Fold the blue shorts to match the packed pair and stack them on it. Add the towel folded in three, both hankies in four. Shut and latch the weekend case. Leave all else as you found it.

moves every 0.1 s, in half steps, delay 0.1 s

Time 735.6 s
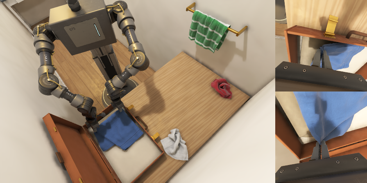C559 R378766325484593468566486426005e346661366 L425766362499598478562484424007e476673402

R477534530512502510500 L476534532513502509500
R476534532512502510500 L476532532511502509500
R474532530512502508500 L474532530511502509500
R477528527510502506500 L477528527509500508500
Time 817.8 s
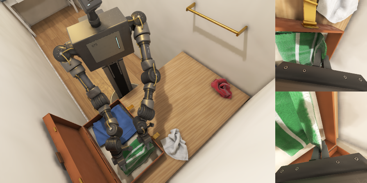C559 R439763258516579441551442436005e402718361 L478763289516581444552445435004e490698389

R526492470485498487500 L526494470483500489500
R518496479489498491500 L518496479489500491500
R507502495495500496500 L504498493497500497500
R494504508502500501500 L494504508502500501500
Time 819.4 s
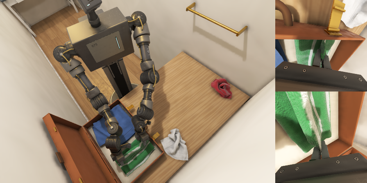C559 R431773268507587452557457430005e398723363 L470773298508588454557458429004e488704392

R495506509 L492506509
R497500503503500503500
L500500500502500501500
R500500500 L500500500
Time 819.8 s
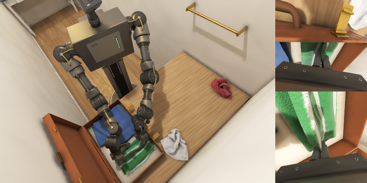C559 R429775270504590456558462428005e397724363 L468775301506590457558462428004e488705393

hold
hold
R496500505 L496500505
R492500509500500500517 L492502509500500500518
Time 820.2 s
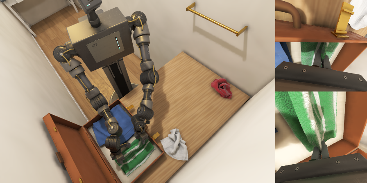C559 R429775270504590456558462428005e397724363 L468775301505590457558462428004e488705392

R491500511 L492500512
R492496509500500500530 L494496510500500500536
R495496509 L495494509
R495494509 L494496508
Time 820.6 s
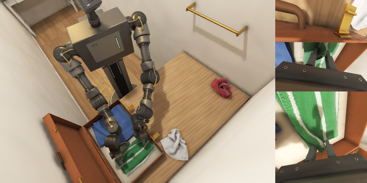C559 R427775272504590456558462428036e396726365 L466775303505590457558462428034e489707394

R494494508 L494494508
R491494508 L494494508e504498498
R491494511 L492494509
R491492511 L491492511
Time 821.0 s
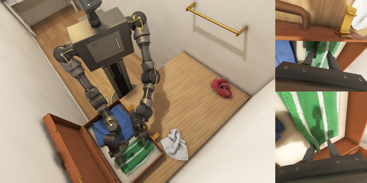C559 R426774274504590456558462428041e395727366 L465774305505590457558462428040e490708394

R490490512 L488490514
R488486514 L487486515
R487476515 L489476517
R487466515 L489466517
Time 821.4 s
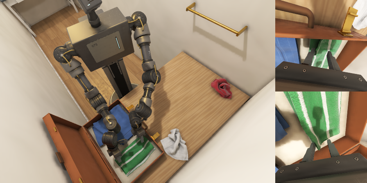C559 R424772276504590456558462428041e392730367 L463772307505590457558462428040e491709395

R488454514 L488452514
R491444513 L490444512
R492442509 L494442508
R493448505 L496450505
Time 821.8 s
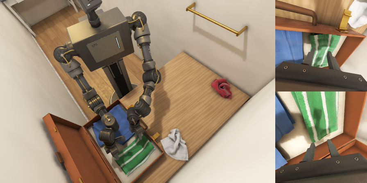C559 R422765279504590456558462428041e387730364 L461765310505590457558462428040e491710396

R497460503 L496460502
R500470500 L499470502
R502484501 L500484500
hold
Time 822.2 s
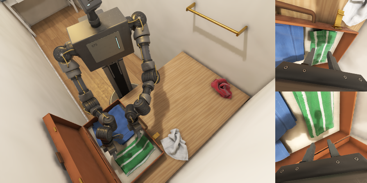C559 R421755280504590456558462428041e381728359 L460755311505590457558462428040e490708394

L500500500
hold
hold
B504500503
B517500513
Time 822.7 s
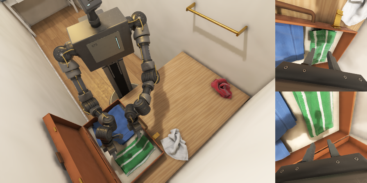C559 R421754280504590456558462428041e381727358 L460754311505590457558462428040e490708394

B533501526
R508506494 L508506494 B544501536
B547502537
B540501531
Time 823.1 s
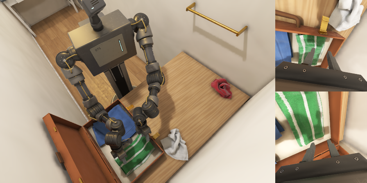C559 R441754269508590457563462432041e393727347 L478755303509590458563462432040e499708389

B526501521
R488492508 L489490509
R485490511
hold
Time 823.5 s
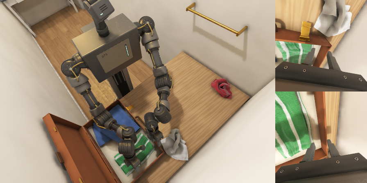C559 R456756261509590458567463435041e405727335 L491756297510590459567463435040e509708385

hold
hold
hold
hold
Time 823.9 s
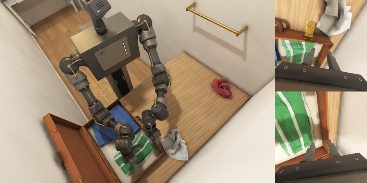C559 R455754263510590457567462436041e405727336 L489754299511590458566462436040e508708385

hold
hold
hold
L512502502503498503500
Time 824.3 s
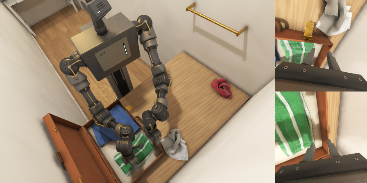C559 R454754263510590457567462436041e405727336 L489754299511590458566462436040e508708385

L522504505505496507500
L531502513507492511500
L537504521510488513500
L544506522513484516500
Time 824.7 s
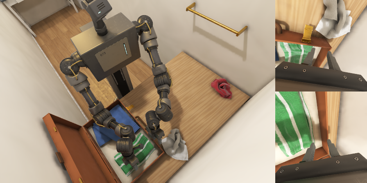C559 R455755263509590457567462436041e405727336 L494755300507592461571468437040e509708385

L547510519514484517500
L541514514514484520500
L533516510514482520500
L525524505514480517500
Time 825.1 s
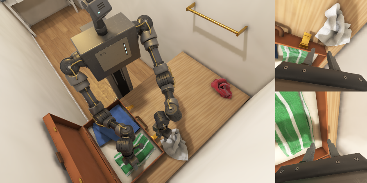C559 R455755263509590457567462436041e405727336 L502757303499596471580483443040e513705385

L519532503512478513500
L513540498511480512500
L510546498509480511500
L507542495506484508500
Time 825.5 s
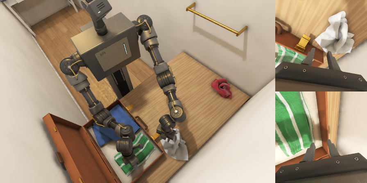C559 R455754263510590457567462436041e405727336 L506764304493598479589496454040e514700382

L504532498505490504500
L503516500502496501500
L502506501500498500500
hold
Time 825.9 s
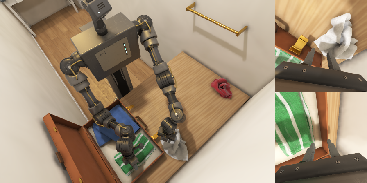C559 R455754263509590457567462436041e405727336 L507769303492598481592500460040e512699381

L500500500
hold
L500502500
L500508500
L500516500
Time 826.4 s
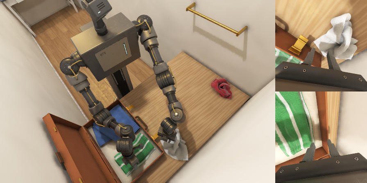C559 R455754263510590457567462436041e405727336 L507770303492598481592500460040e512699381

L498524499
L500532497
L500538497
L500538497
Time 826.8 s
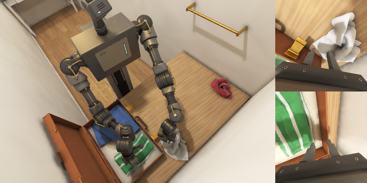C559 R455754263509590457567462436041e405727336 L507775303492598481592500460040e511699381

L498536499
L501530498
L501522498
L501512498e496506502
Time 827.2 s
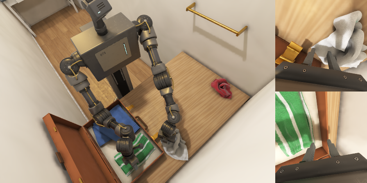C559 R455754263509590457567462436041e405727336 L507782303492598481592500460040e509699380

hold
hold
hold
hold
hold
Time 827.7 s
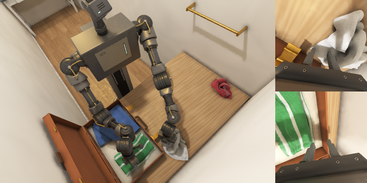C559 R455754263509590457567462436041e405727336 L507783303492598481592500460040e508700380

L500502500
L500508500
L498512499
L498512499
L498508499
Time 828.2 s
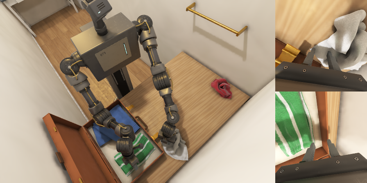C559 R455754263509590457567462436041e405728336 L507785302492598481592500460040e507699380

L500506500
L500506500
L498506499
L498508499
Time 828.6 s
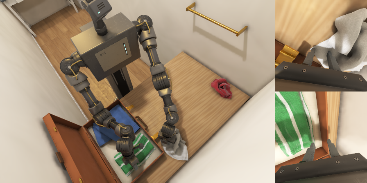C559 R455754263509590457567462436041e405727336 L507786302492598481592500460040e506699379

hold
L500506500500500500496
hold
hold
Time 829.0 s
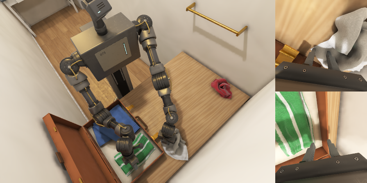C559 R455754263510590457567462436041e405727336 L507786302492598481592500460037e506698379

hold
L500506500500500500494
hold
L499506502500500500495
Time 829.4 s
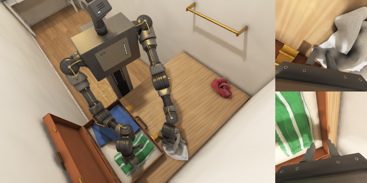C559 R455754263510590457567462436041e405728336 L507786302491598481592500460031e506698379

hold
L500508503500500500495
hold
L500506503500500500494
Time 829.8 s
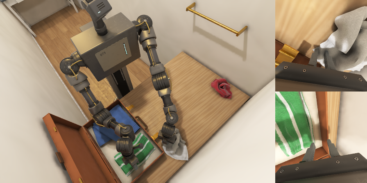C559 R455754263510590457567462436041e405728336 L507786302491598481592500460021e506698379

hold
L502508501500500500495
hold
L500506503500498500497
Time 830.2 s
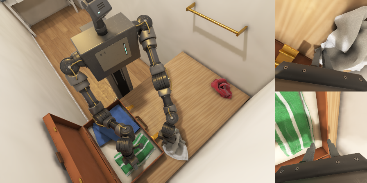C559 R455754263510590457567462436041e405728336 L507786302491598481592500460010e506699379

hold
L502508501501500498495
hold
L500506503
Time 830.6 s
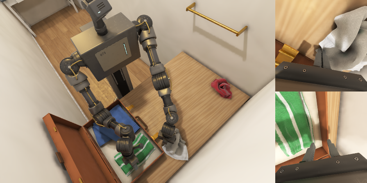C559 R455754263510590457567462436041e405728336 L507786302492598481592500460002e506699379

hold
hold
L500508503
hold
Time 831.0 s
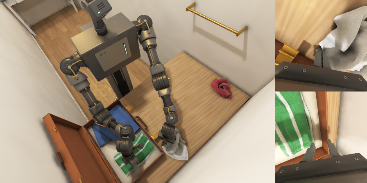C559 R455754263510590457567462436041e405728336 L507786302492598481592500460002e506698379

L500506503
hold
hold
hold
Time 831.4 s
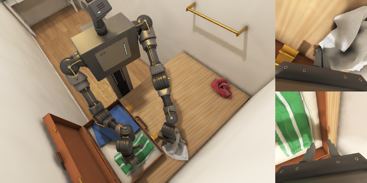C559 R455754263510590457567462436041e405728336 L507786302492598481592500460002e506698379

L502494501499500502500e509512508
L505488504497500500500e520524517
L506476508494500500500
L505466515493502502500
